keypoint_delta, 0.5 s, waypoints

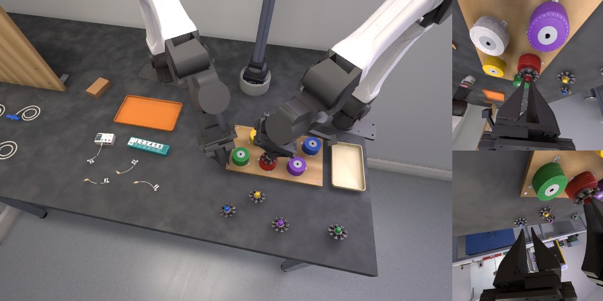R -10 531 276, 29 74 -60, 95 -14 28, 14. L 115 547 304, -46 88 8, -10 3 -99, 10. Camera 610, -1 87 50, 100 1 0

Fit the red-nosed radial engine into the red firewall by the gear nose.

R500500500 L502506502498498507496500487
